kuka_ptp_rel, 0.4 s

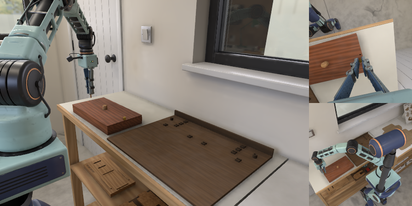R joints -48 48 4 69 -4 63 51, 425 476 102, 1 -1 -100, -3 100 -1, 12. Torso joints 343. Base. Camera -46 -588 433, 61 72 -34, 76 -65 1

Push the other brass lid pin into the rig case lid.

PTP_REL {A1 -0.22, A2 0.36, A3 -0.01, A4 -0.20, A5 -0.04, A6 -0.15, A7 0.22}
GRIP(0.0)
